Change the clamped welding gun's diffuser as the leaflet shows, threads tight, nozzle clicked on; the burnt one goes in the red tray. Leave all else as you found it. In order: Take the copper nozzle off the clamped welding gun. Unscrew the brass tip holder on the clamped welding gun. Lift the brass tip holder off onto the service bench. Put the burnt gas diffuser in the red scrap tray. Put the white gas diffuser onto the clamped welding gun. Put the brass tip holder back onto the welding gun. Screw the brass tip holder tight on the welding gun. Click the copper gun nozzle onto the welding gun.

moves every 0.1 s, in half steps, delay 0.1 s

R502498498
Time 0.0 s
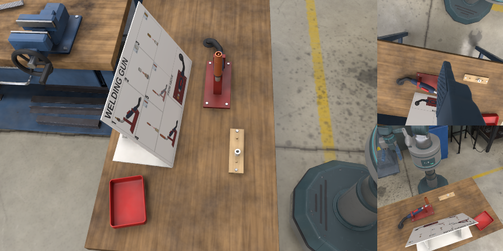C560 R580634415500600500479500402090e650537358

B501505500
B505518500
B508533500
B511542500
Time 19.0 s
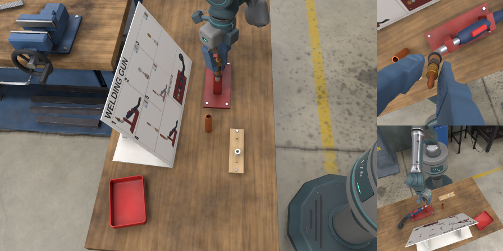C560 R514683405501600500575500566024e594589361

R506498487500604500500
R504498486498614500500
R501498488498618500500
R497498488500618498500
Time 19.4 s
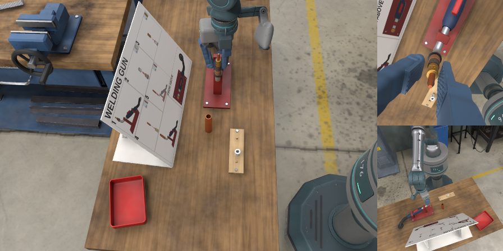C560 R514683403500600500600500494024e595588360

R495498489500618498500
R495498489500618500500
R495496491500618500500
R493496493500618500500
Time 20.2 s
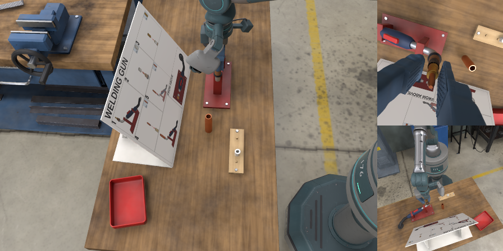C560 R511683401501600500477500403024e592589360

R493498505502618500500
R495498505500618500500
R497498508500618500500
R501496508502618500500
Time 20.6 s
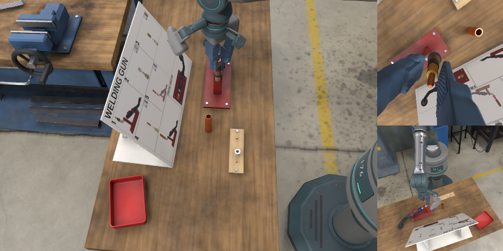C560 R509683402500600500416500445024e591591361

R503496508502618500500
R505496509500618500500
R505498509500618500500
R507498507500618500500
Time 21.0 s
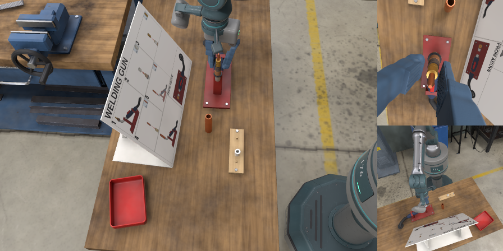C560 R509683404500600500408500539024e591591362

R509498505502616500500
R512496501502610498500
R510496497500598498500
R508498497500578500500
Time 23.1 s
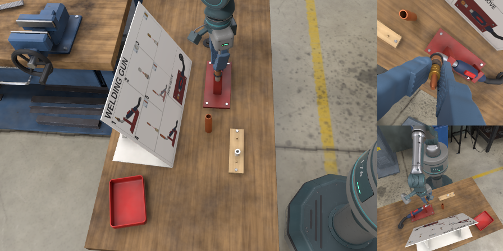C560 R511683405500600500467500594014e592590362

R497496494500382502500
R497496492500382502500
R499496492500382502500
R501496492500382500500
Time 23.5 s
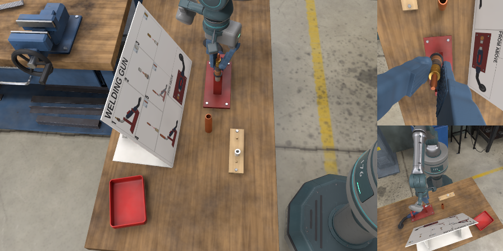C560 R510683404500600501407500536014e591591361

R501496492500382500500
R503496492498382500500
R505496493498380500500
R505496493500380502500
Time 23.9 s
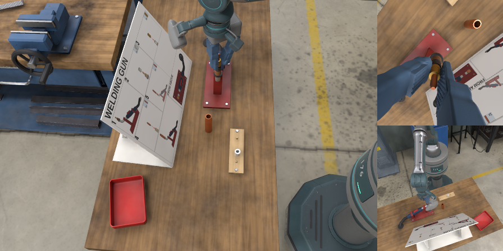C560 R510683402500600500412500452014e592590360

R507496495500382502500
R507496495500382500500
R508496497500382500500
R508496499500382500500
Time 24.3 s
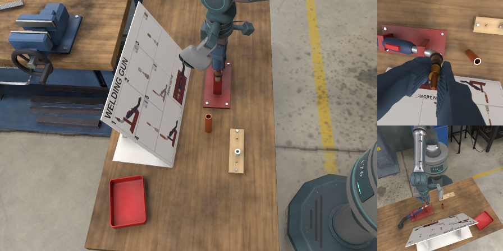C560 R511683401499600500480500402014e593589360

R508496499500382500500
R508496501500382500500
R508496503500382500500
R506496503500382500500
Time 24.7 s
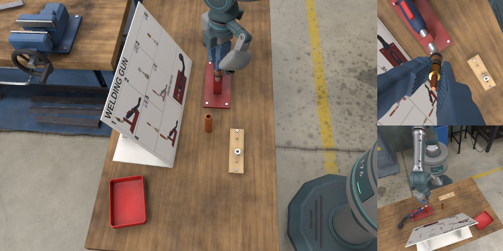C560 R513683402500600499562500421014e594588360

R505496505502382500500
R503496504502380500500
R502496504502380500500
R500496504500382500500
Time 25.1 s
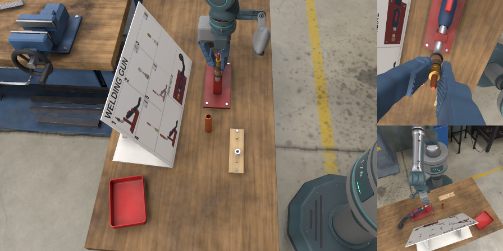C560 R514683403500600500600500497014e594588361

R500496504500394502500
R500496502500414502500
R500496500502444502500
R502496498502474500500
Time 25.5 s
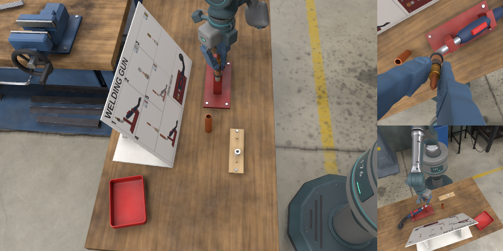C560 R513683405501600499574500567014e593589361

R502496498
hold
hold
R502498498500500500510
R502498498500500500509
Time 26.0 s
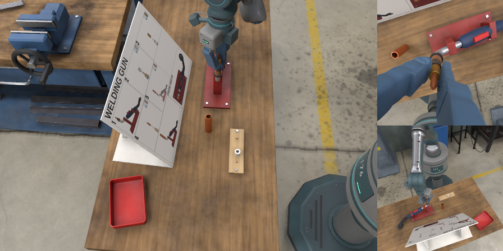C560 R513683405501600500566500575014e593589361

hold
hold
R502496498500510500500
R506496499500526500500
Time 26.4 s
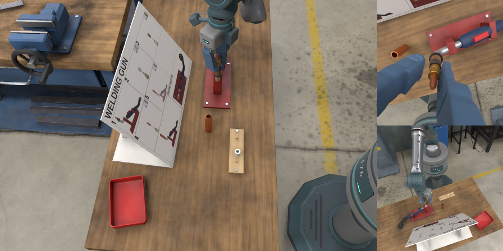C560 R513683405501600500566500575023e593589361

R508496497500548500500
R509498495500568500500
R505498491500586500500
R503498488500604500500
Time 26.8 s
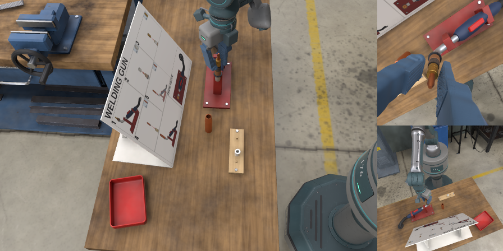C560 R514683405501600500586500550023e594589361

R504498486500614500500
R501496488500618500500
R499496488500618498500
R495498489500618498500
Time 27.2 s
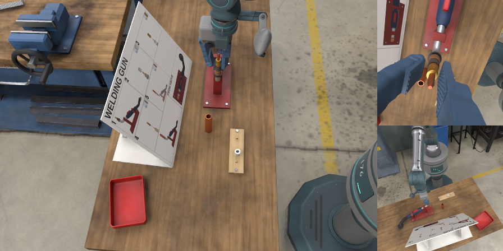C560 R514683403500600500596500473023e595588360

R495498489500618500500
R493498491500618500500
R493496493500618500500
R490498497500618500500
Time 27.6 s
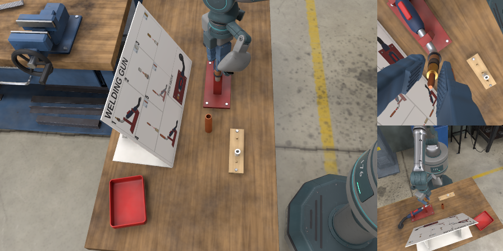C560 R513683401500600500541500409023e594588359

R492498499500618500500
R492498501500618500500
R492496503502618500500
R493496505502618500500
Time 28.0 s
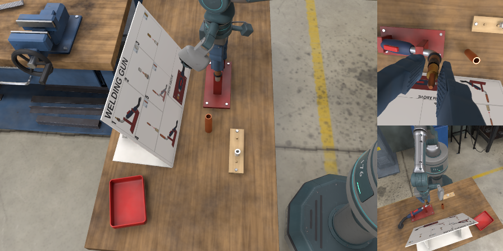C560 R511683401500600499457500410023e592590360

R495498505500618500500
R497498508500618500500
R499498508502618500500
R503496508502618500500
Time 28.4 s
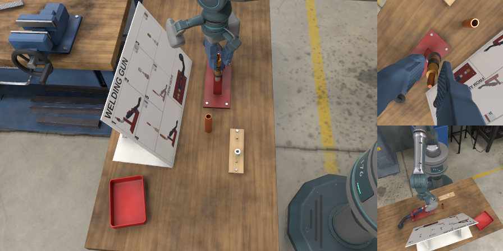C560 R509683402500600499407500464023e591591361

R505496509502618500500
R507496509500618500500
R507498507500618500500
R509498505500618500500
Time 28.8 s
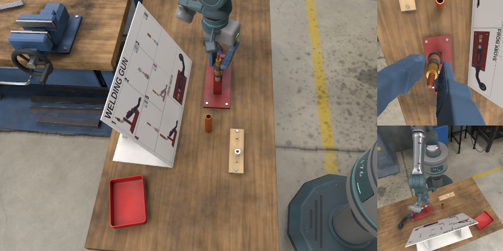C560 R510683405500600500418500558023e591591362

R512496501502610498500
R510496497502596498500
R509496495500578500500
R507498495500558500500
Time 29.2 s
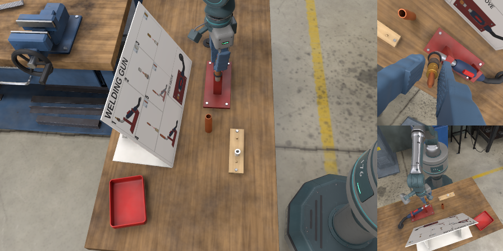C560 R511683406500600500484500599023e592590362

R505498495500536500500
R503498494500516500500
hold
hold
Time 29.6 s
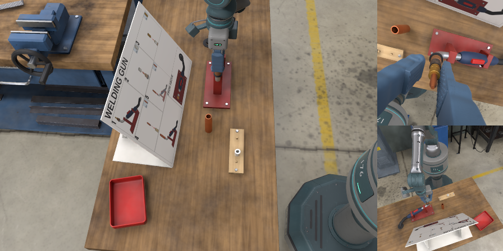C560 R512683405500600500514500599023e593590361

R500498498500498500488
hold
hold
R502496498
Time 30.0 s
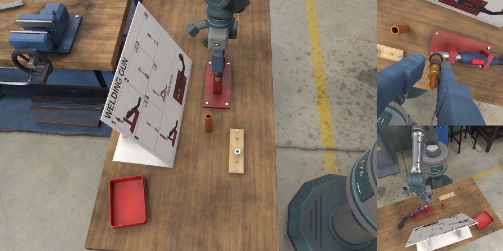C560 R512683405500600500514500599017e593590362

R502496498500496500500
R500496498500474500500
R498496498500446500500
R496496498500416500500
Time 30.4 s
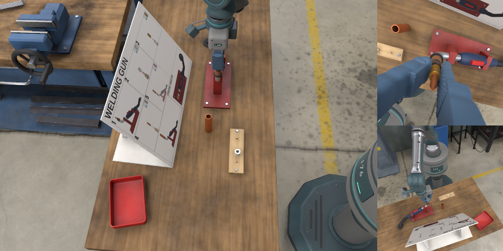C560 R512683405500600500507500600014e592590361

R496496498500394500500
R497496496500384502500
R497496494500382502500
R497496494500382502500
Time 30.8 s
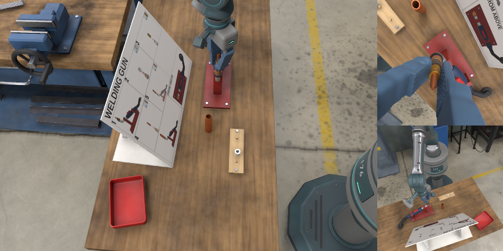C560 R511683405500600500439500579014e592591361

R499496492500382500500
R499496492500382500500
R501496492500382502500
R503496492498380502500
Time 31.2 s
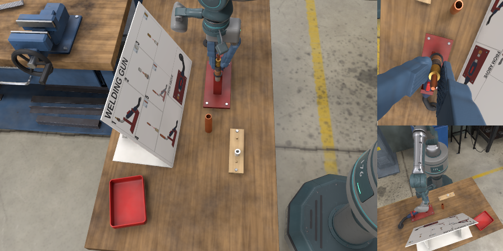C560 R510683403500600501400500505014e591590361

R503496492498380500500
R505496493500382500500
R507496495500382500500
R507496495500382500500
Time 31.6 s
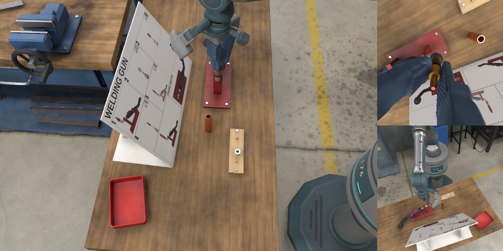C560 R511683402500600500432500427014e592590360

R508496497500382500500
R508496497500382500500
R508496499500382500500
R508496501500382500500
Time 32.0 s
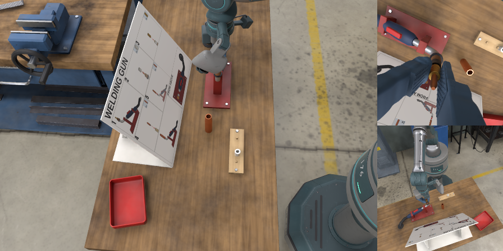C560 R512683402500600500512500401014e593589360

R508496501500382500500
R506496503500382500500
R505496505500380500500
R503496504500380500500
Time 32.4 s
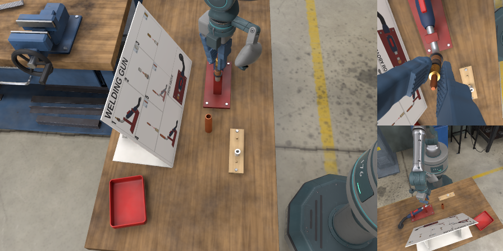C560 R513683402500600500577500437014e594588360

R503496504500382500500
R502496504502382502500
R500496504502386502500
R500496504502404500500
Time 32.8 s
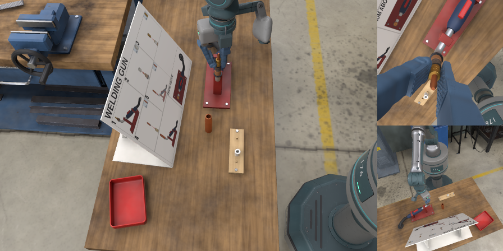C560 R513683404500600499596500529014e594589361

R500496502500428500500
R500496500500458500500
hold
hold
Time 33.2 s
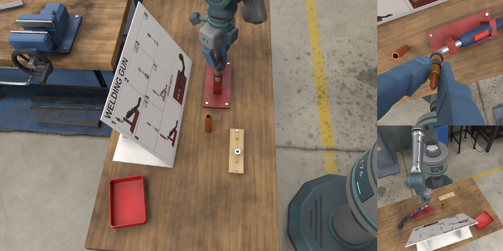C560 R513683405501600500568500573014e593589361

hold
R502496498500500502510
R502496498500500502509
hold
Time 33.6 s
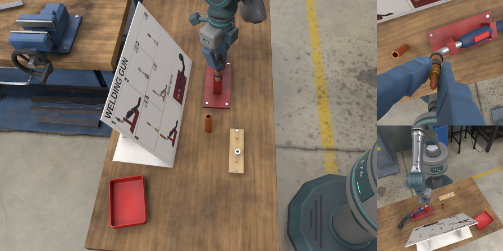C560 R513683405500600500566500575019e593589361

hold
R502498498502510500500
R506498499502526500500
R508496497500548500500
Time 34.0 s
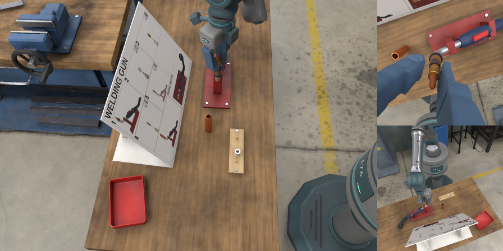C560 R513683405500600500570500572023e593589361

R509496495500568500500
R505498491500586500500
R503498488500604498500
R504498486498614498500
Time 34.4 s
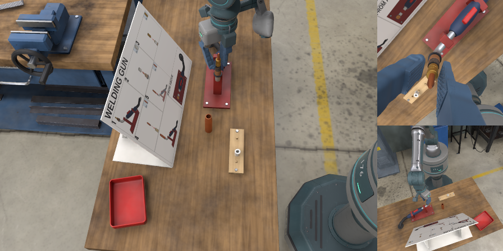C560 R514683404500600500597500526023e594588361

R501498488500618500500
R499498488500618500500
R497496488500618500500
R495498489500618500500
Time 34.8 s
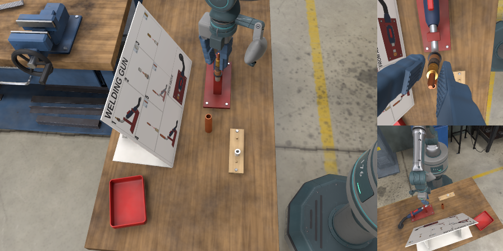C560 R514683402500600500582500443023e594588360

R493498493500618500500
R491498495500618500500
R490496497500618500500
R492496497500618500500
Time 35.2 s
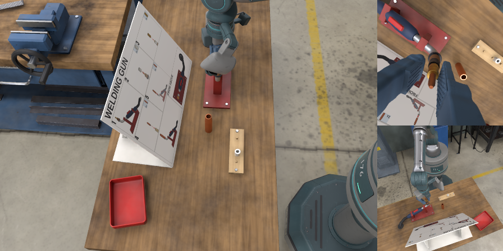C560 R512683401500600500510500400023e593588359

R492496499500618502500
R492498503500618502500
R493498505500618500500
R495498507500618498500
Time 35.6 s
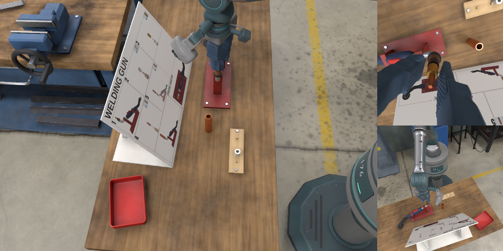C560 R510683401500600499430499428023e592590360

R497498508502618500500
R499496508502618500500
R503496508500618500500
R505498509500618500500
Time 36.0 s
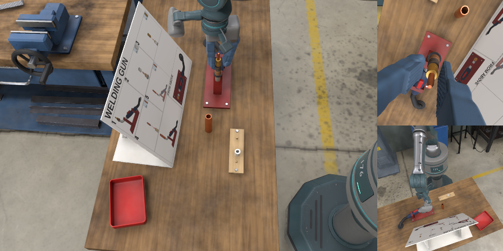C560 R509682403500600500400500507023e591591361

R507498509502618500500
R509496505502618498500
R510496503500618498500
R510498503500610500500
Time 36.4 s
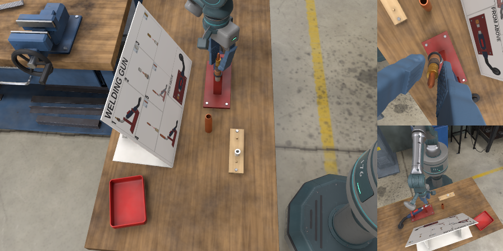C560 R510683405500600500433500574023e591591362

R510498501500596500500
R509496495500578500500
R507496493500558500500
R505498495500536498500
